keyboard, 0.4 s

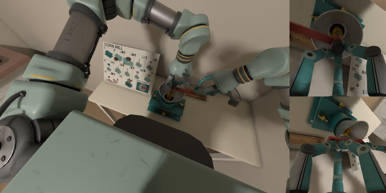R 256 383 270, -49 85 19, -79 -52 32, 6, tips 0 -13 145, 9 4 145, -7 4 145. L 147 385 315, 0 100 0, -83 0 -56, 13, tips 0 21 145, 3 -12 141, -9 -4 141. Base. Camera 639, 0 85 53, 100 0 0

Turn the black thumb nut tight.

R> x2 index -1 0 -1 L> e11 x13 thumb 0 -1 0 middle 0 1 0
